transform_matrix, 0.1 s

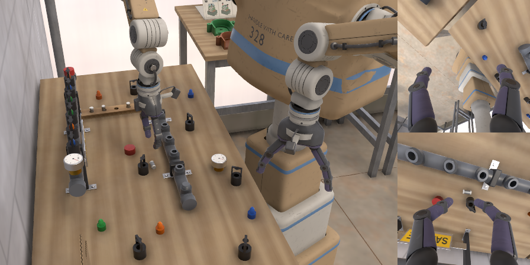R 388 -147 88, -1 0 -100, 19 98 0, 41, tips 0 -29 146, 0 28 146. L 291 277 188, 0 0 -100, 50 -87 0, 126, tips 0 75 146, 0 -74 147. Base. Camera 938 791 840, -50 -66 -56, -80 60 1
right matrix: -0.982 0.190 -0.012 0.388 0.190 0.982 -0.003 -0.147 0.011 -0.005 -1.000 0.088; gripper: 0.041; thumb: 0.000 -0.029 0.146; index: 0.000 0.028 0.146
left matrix: 0.867 0.498 0.002 0.291 0.498 -0.867 0.003 0.277 0.003 -0.002 -1.000 0.188; gripper: 0.126; thumb: 0.000 0.075 0.146; index: 0.000 -0.074 0.147
base: 0.000 0.000 0.000

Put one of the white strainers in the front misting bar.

right matrix: -0.964 0.266 -0.001 0.397 0.266 0.964 -0.001 -0.139 0.000 -0.002 -1.000 0.058
left matrix: 0.867 0.498 0.001 0.291 0.498 -0.867 0.003 0.277 0.003 -0.002 -1.000 0.188
